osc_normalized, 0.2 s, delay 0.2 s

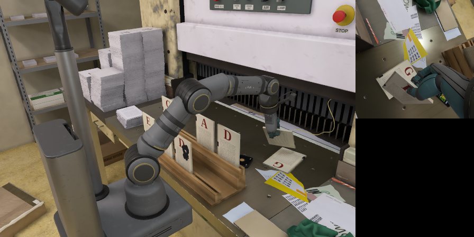R 616 -69 1023, 71 20 -67, -61 -29 -74, 3, tips 13 32 104, 18 46 105, 4 47 104. Base. Camera -236 -703 1565, 48 77 -42, 83 -55 -6

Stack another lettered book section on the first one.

[0.007, -0.012, -0.005, 0.023, -0.009, -0.026, 1.00, 0.000, 0.000, 0.000, 0.000, 0.000, 0.000, 0.000, 0.000, 0.000, 0.000, 0.000, 0.000]
